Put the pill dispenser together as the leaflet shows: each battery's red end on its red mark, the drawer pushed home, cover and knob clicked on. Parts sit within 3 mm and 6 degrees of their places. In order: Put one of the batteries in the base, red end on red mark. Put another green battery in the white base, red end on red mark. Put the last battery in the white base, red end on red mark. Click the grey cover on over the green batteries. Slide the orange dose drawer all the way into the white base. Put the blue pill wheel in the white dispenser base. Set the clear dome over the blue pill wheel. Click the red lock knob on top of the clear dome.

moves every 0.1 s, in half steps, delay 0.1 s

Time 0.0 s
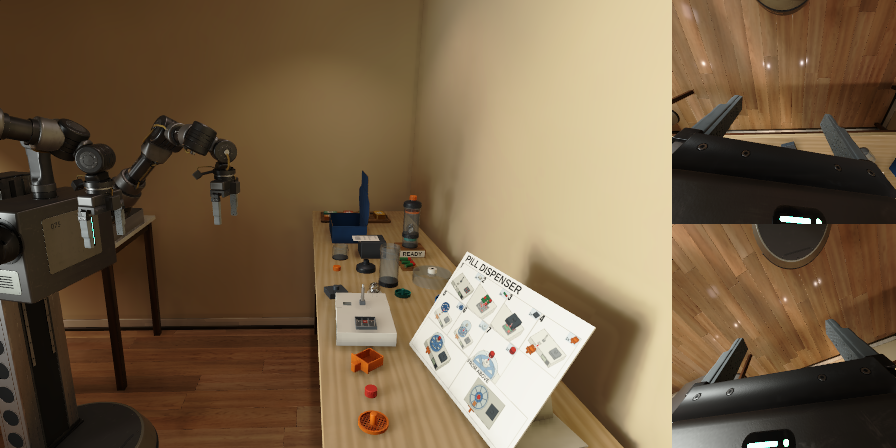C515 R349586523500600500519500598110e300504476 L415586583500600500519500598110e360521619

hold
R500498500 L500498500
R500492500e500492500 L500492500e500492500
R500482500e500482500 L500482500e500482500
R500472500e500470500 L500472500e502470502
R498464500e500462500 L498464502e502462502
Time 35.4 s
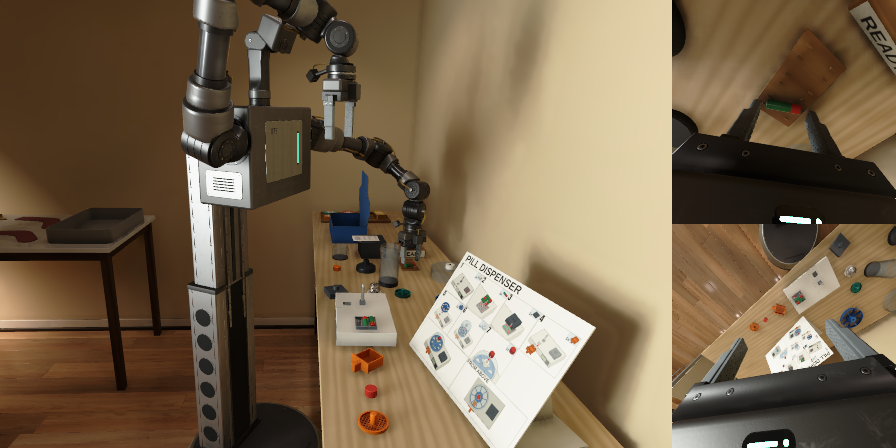C515 R504514512500600500538500592110e446433476 L580648660500600500587500550062e544541693

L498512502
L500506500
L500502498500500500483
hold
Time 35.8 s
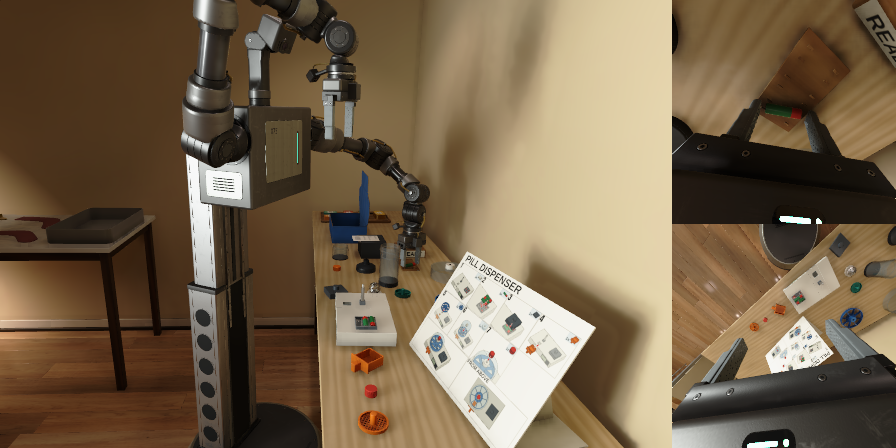C515 R504514512500600500538500592110e446433476 L580650660500600500587500550062e544542692

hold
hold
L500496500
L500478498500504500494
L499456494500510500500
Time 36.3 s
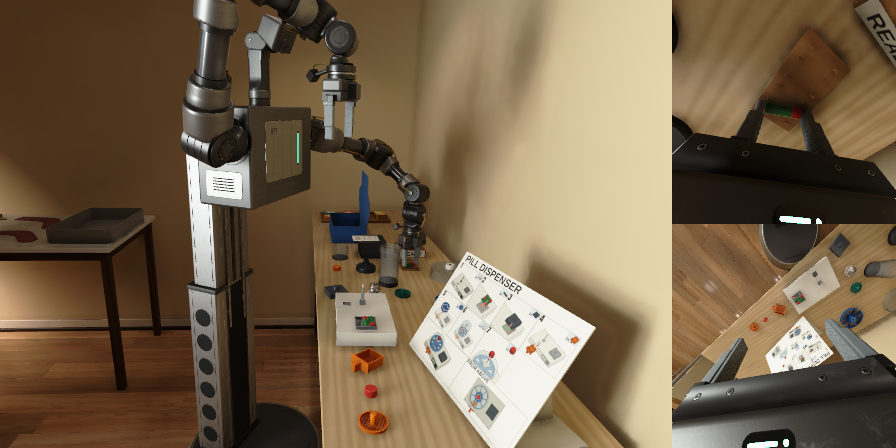C515 R504514512500600500538500592110e446433476 L580649660500600500587500550049e544541692

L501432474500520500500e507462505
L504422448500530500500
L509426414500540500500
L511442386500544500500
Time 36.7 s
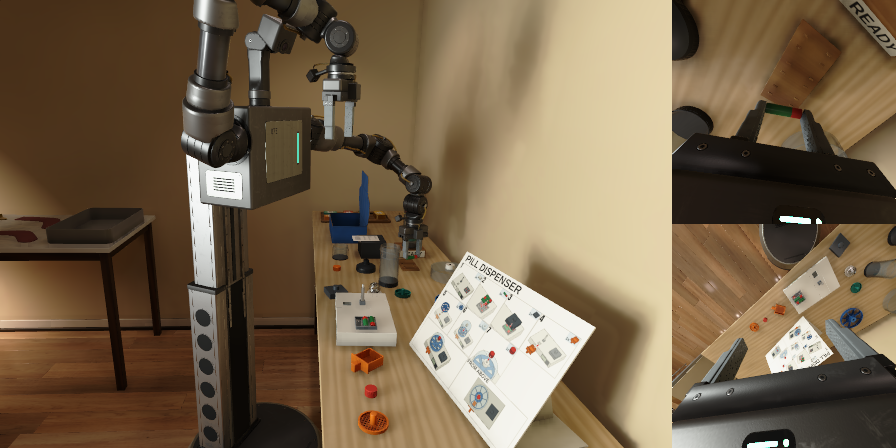C515 R503514512500600500538500592110e446433476 L581637654500600500593500536049e547535691

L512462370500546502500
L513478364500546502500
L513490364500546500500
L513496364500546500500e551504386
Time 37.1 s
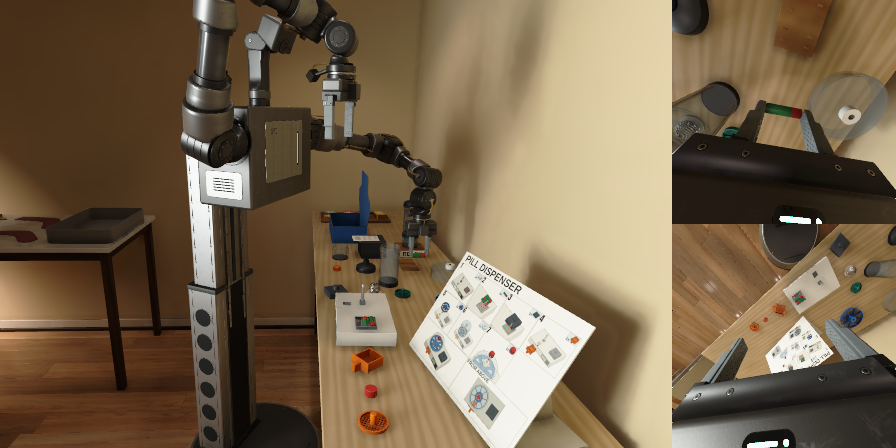C515 R504514512500600500538500592110e446433476 L583630629500600500600500505049e558536674

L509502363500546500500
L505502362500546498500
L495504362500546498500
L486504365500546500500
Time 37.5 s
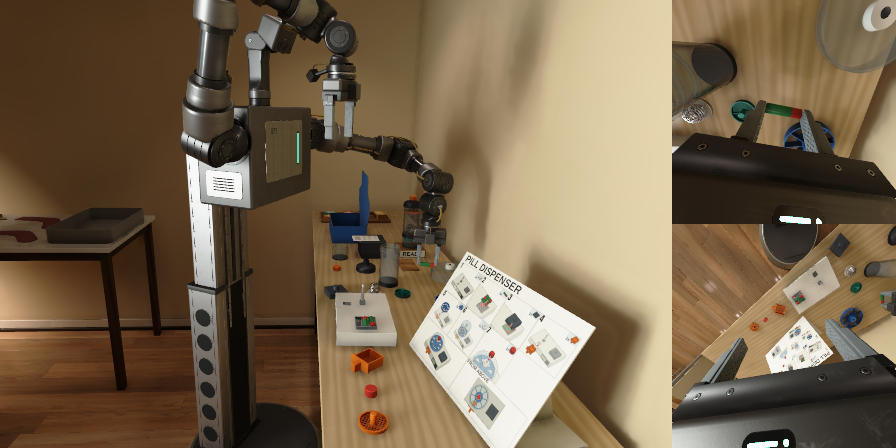C515 R504514512500600500538500592110e446433476 L585630602500600500597500474049e566537650

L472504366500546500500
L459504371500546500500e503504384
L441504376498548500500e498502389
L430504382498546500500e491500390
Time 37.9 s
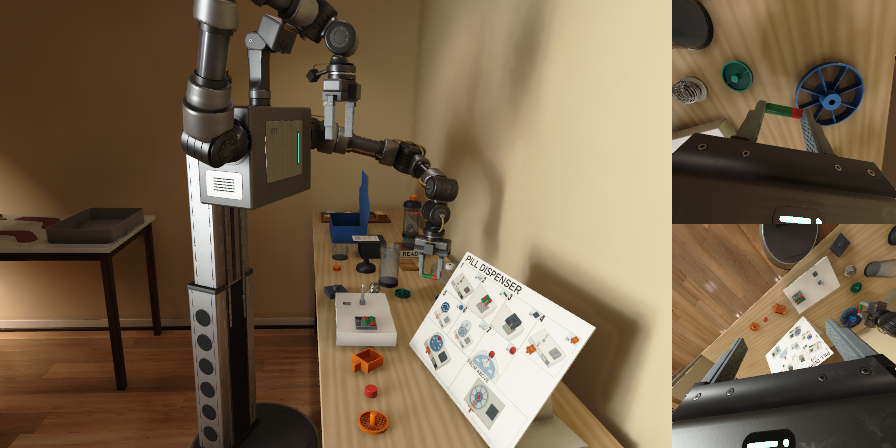C515 R504514512500600500538500592110e446433476 L580631576500600501584500445049e567538627

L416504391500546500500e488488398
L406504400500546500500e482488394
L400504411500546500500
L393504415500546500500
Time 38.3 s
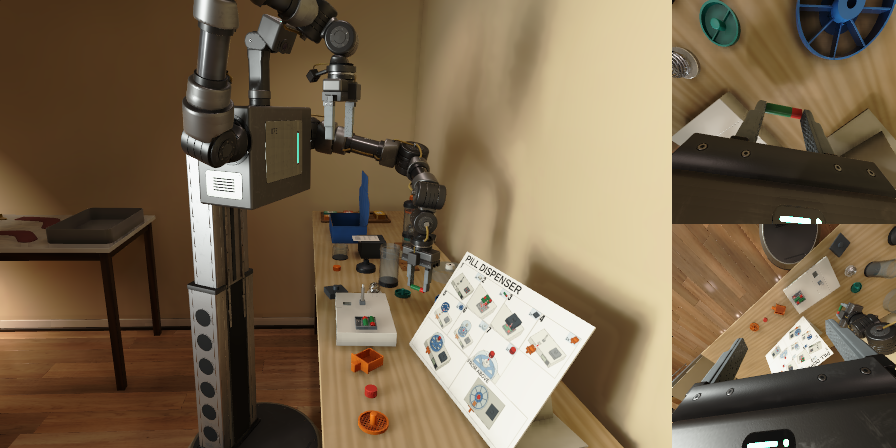C515 R504514512500600500538500592110e446433476 L563632555500600500562500422049e564537607

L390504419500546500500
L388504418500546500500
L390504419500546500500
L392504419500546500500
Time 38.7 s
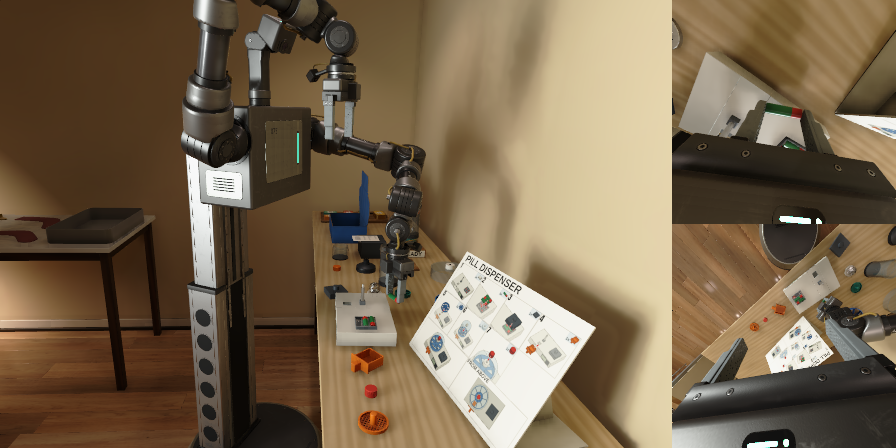C515 R504514512500600500538500592110e446433476 L542633538500600500535500406049e556539588

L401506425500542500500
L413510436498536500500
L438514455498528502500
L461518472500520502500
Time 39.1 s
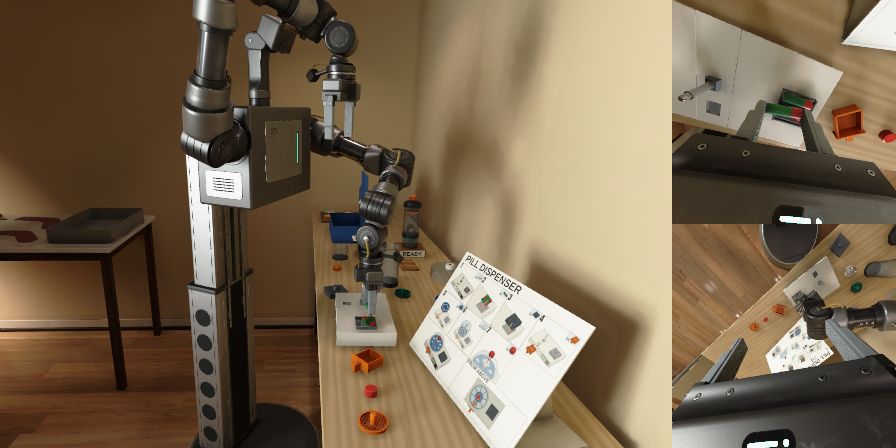C515 R503514512500600500538500592110e446433476 L524634524501600500508500400049e546541573

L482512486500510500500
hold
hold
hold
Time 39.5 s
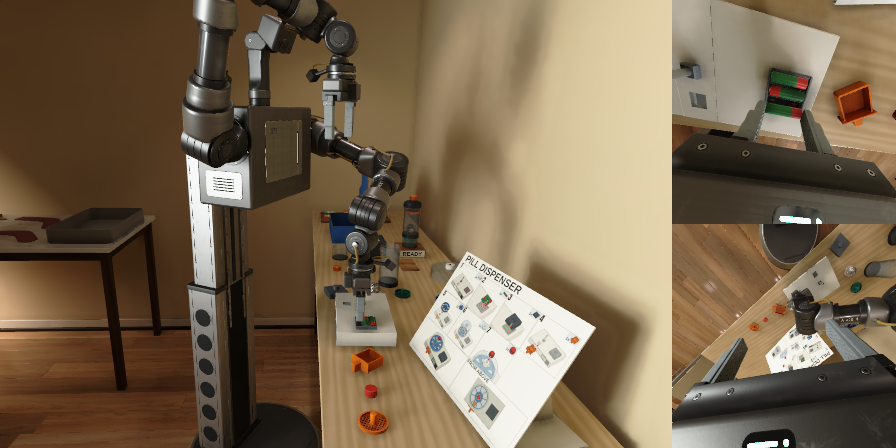C515 R504514512500600500538500592110e446433476 L520636521500600500502500400049e543542571

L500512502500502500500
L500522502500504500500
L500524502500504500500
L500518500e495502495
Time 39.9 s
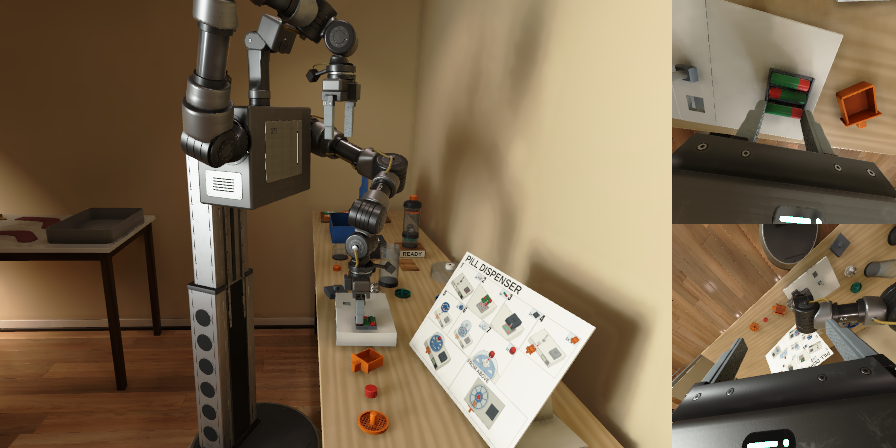C515 R504514512500600500538500592110e446433476 L520639521500600500500500400049e543544571

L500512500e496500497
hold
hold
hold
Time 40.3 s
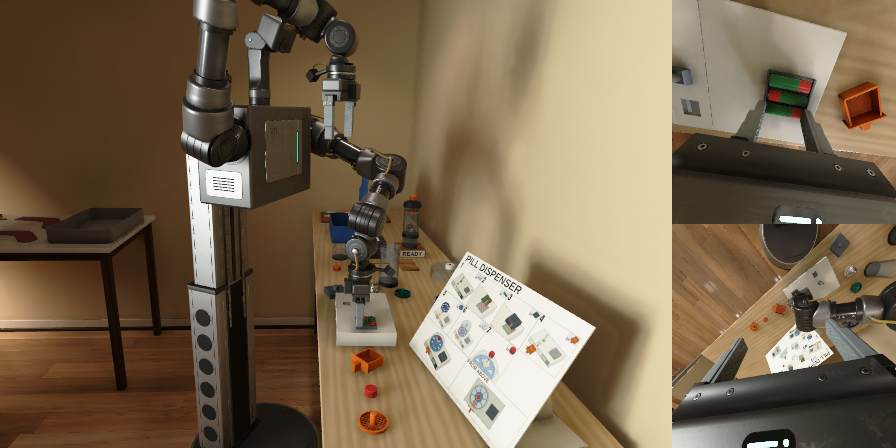C515 R504514512500600500538500592110e446433476 L520641521500600500499500400049e542544571

hold
L500500500500500500510
hold
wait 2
L500494502
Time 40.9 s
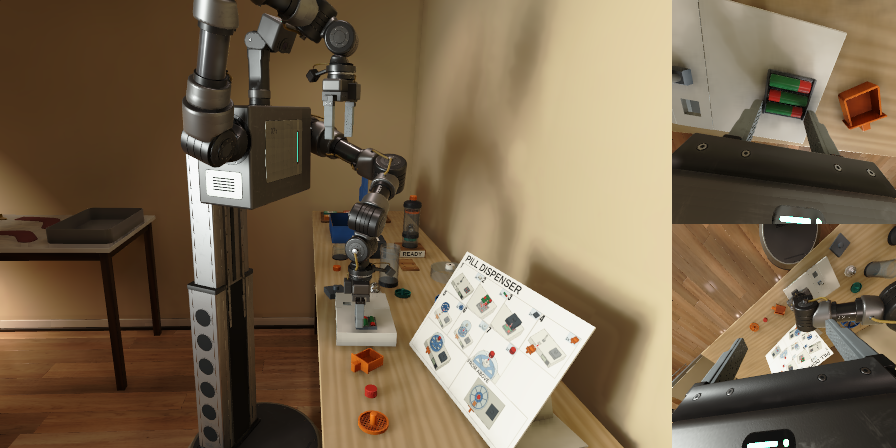C515 R504514512500600500538500592110e446433476 L520641521500600500499500400059e542544571

L498480508
L494472527500500500497
L489474555500498500500
L483486586500498500493
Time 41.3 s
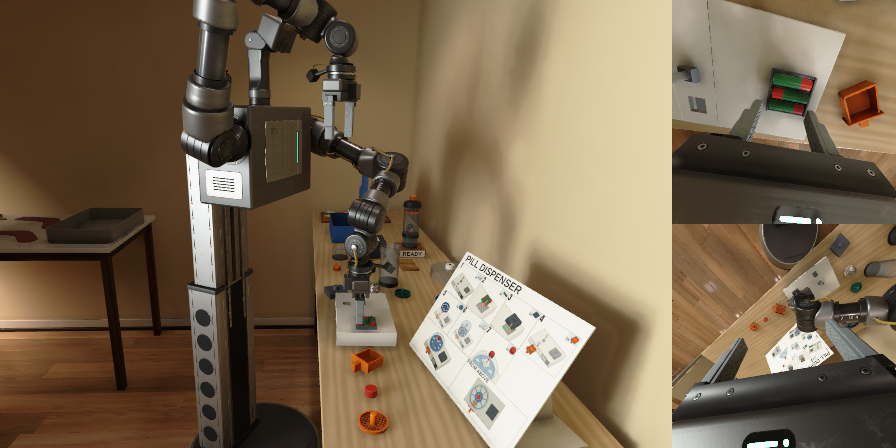C515 R504514512500600500538500592110e446433476 L519637525501600500500500400059e546542574

L478496608500496500500e546486554
L476502622502496502497e544486556
L474504627502496502500
L472504627502496500496
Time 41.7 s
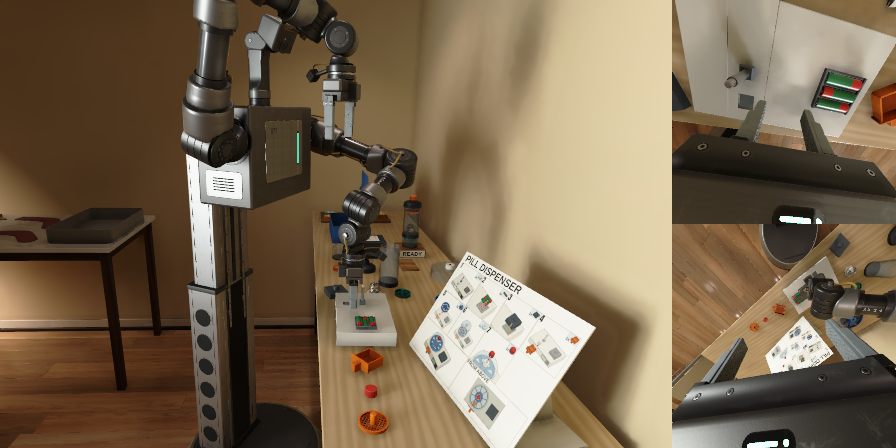C515 R504514512500600500538500592110e446433476 L515636545500600500502500400049e554541586

L472504627502496500500
L473504625502496500500
L475506625500496500500
L476508620500496500500
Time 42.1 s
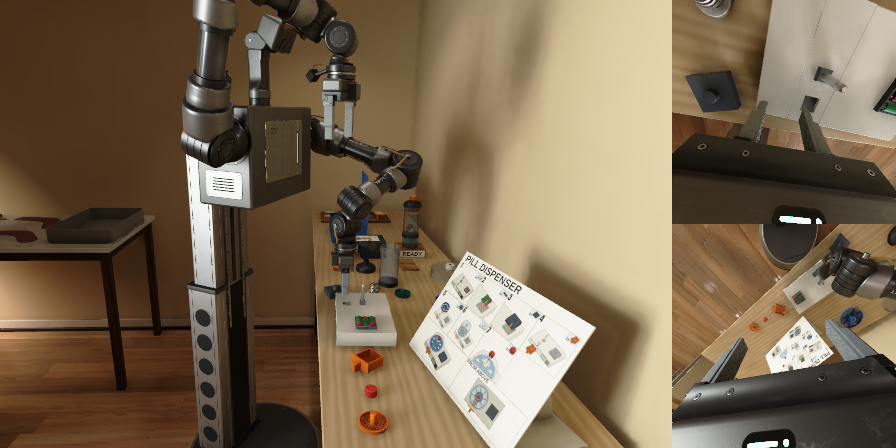C515 R504514512500600500538500592110e446433476 L509637570500600500505500400045e559545598

L476510609e510526551
L480512588502498500500
L486518558502498500500
L493516533
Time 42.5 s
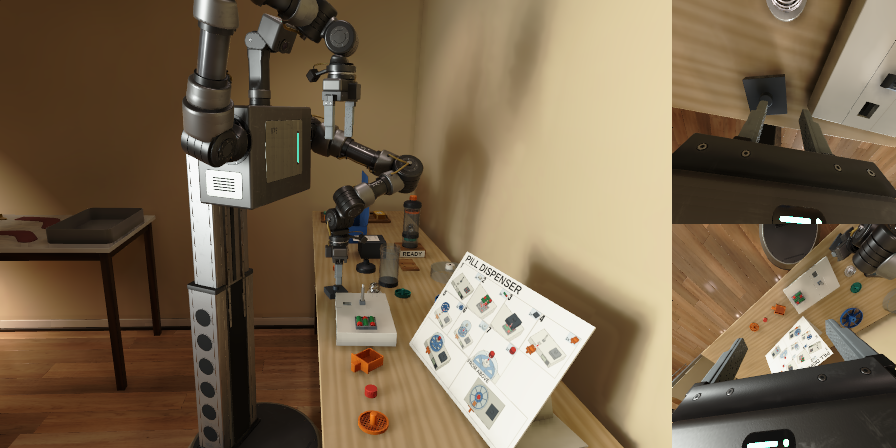C515 R504514512500600500538500592110e446433476 L505639590500600500507500400045e560551607

L497510514
hold
hold
hold
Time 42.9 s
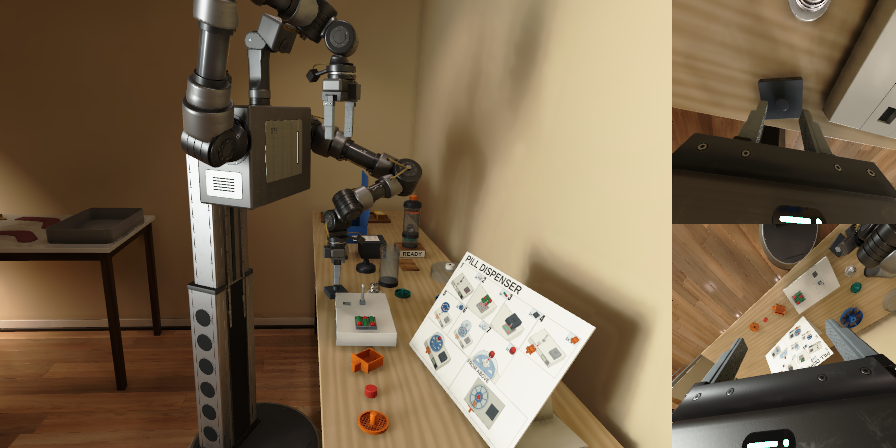C515 R504514512500600500538500592110e446433476 L504641593500600500507500400045e560552609

L500516502500500500497
L497530505500500500490
L496538507
L499536504
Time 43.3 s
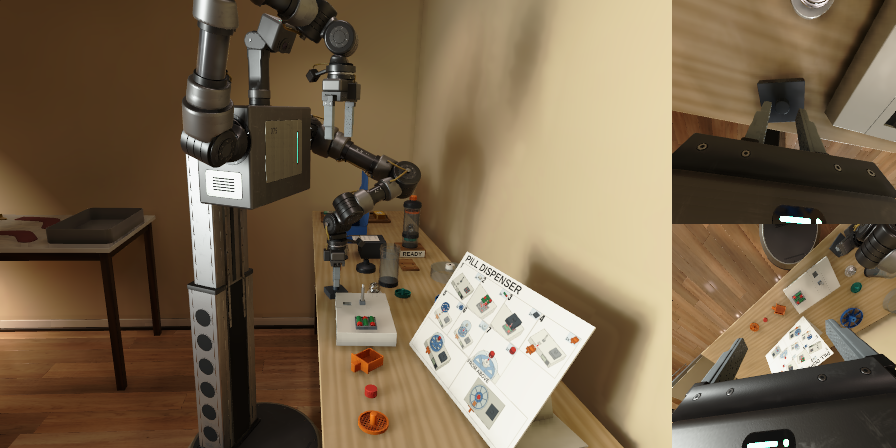C515 R504514512500600500538500592110e446433476 L504645593500600500507500400035e559556612

L502524500
L500512500500500500477
L498502500
hold
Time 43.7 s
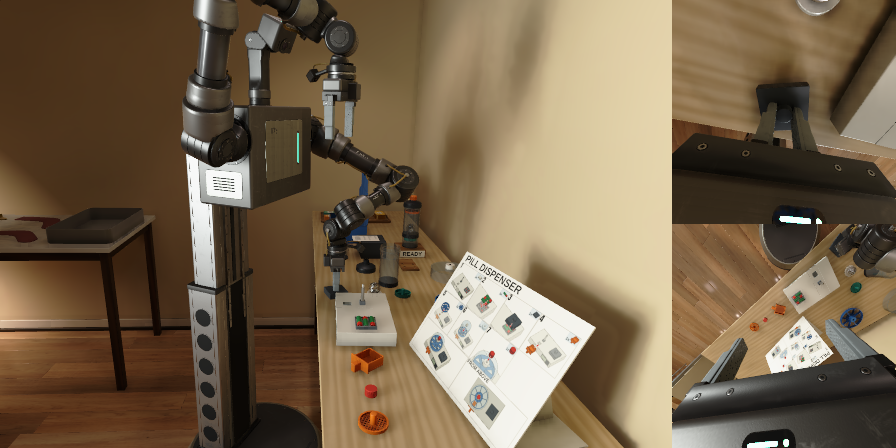C515 R504514512500600500538500592110e446433476 L504649593500600500507500400020e559559614

hold
L500496500
L500480500
L500458498500502500490
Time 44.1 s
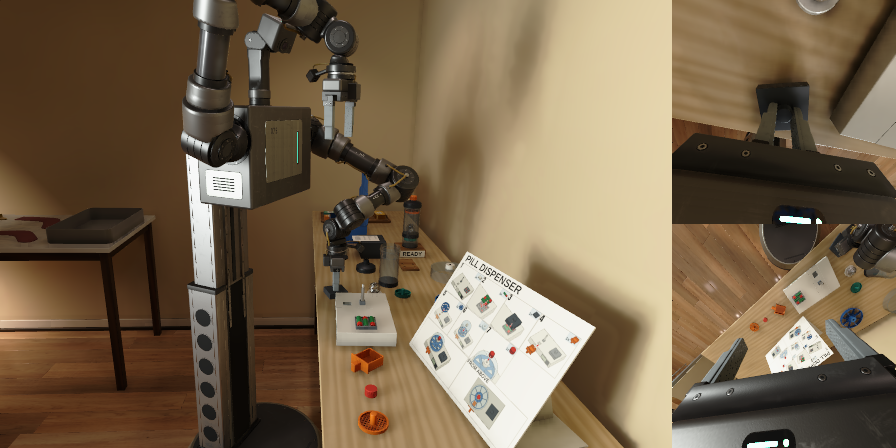C515 R504514512500600500538500592110e446433476 L504647593500600500507500400020e559558613

L498430487500506500500
L498412469500510500500e508406410
L497414442500512500500e496388389
L496432418502512500500e482400396
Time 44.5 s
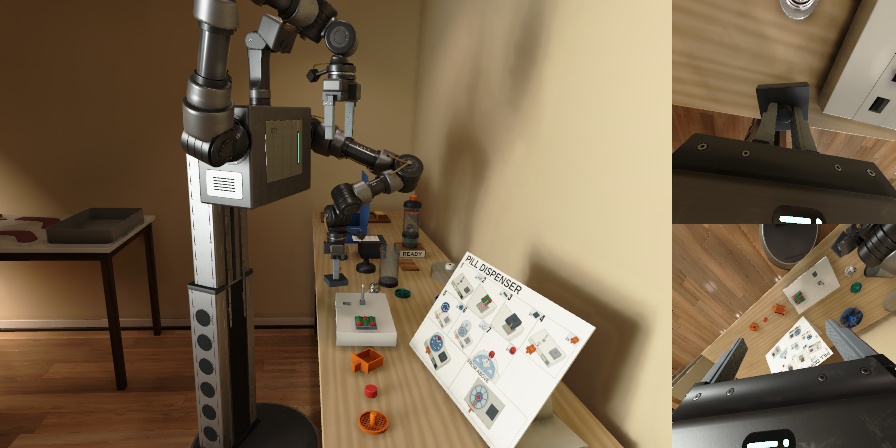C515 R504514512500600500538500592110e446433476 L504632588500600500502500400020e560542599

L493460391500512500500e476434416
L496484377500514500500e473464433
L505498373500514500500e472480445
L516504371500514500500e475486454
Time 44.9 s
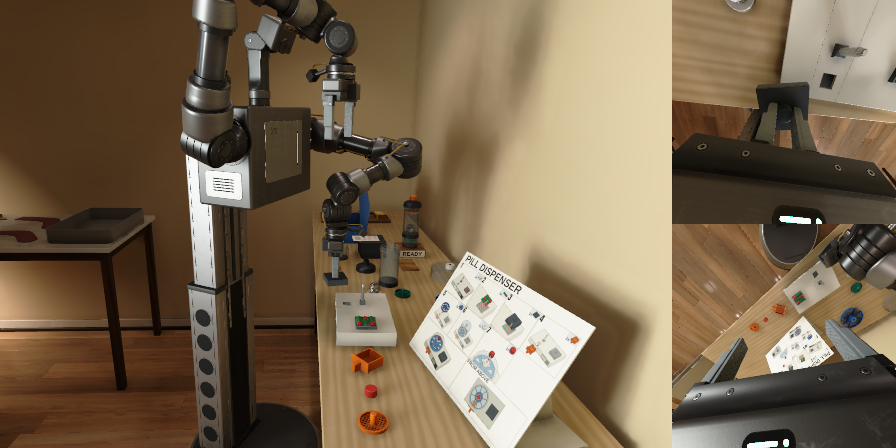C515 R503514512500600500538500592110e446433476 L504627565500600501493501400020e555532584

L530506373498514500500e479486463
L541506376498514500500e483492472
L557506381498514500500e484502478
L565506389498514500500e482500476
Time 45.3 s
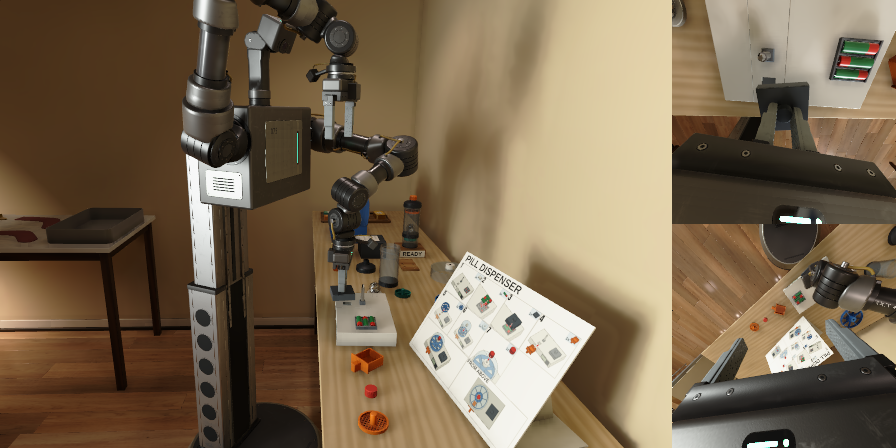C515 R503514512500600500538500592110e446433476 L512629541500600501483501401020e551531577

L565508399498514500500
L560512412498512500500
L546516436498508500500
L530520461498506498500
